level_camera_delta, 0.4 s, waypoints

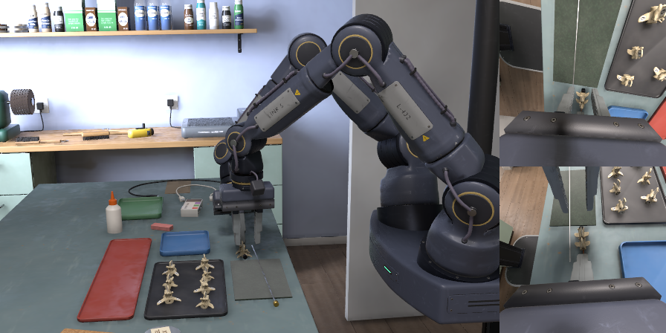R -29 480 1279, 10 78 -62, -99 0 -16, 0. L -12 441 1184, -1 100 6, -99 0 -16, 32. Base. Camera 499, 0 23 97, 100 2 0

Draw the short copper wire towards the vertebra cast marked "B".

R495499532500500500501 L495499532 B500500500
